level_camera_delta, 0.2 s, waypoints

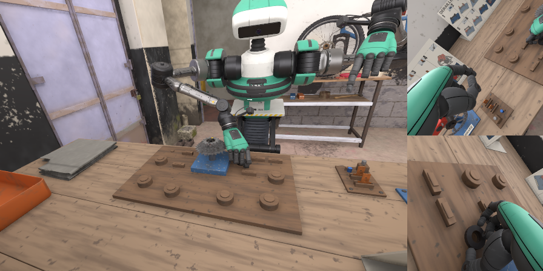R 100 406 584, 0 100 0, 29 0 -96, 27, tips 17 18 107, 16 76 108, 7 44 75, -9 41 66, -21 39 60. L 440 140 554, -1 100 1, 67 0 74, 0, tips 33 -78 94, 29 -110 122, 6 -40 64, -10 -38 59, -22 -37 54. Base. Camera 421, -4 43 90, 100 10 0

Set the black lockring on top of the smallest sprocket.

R499500500500500500487t501510499i501492500m500500500r500500500l500500500 L500500500t500500500i500499500m500501500r500500501l500500500 B500500500
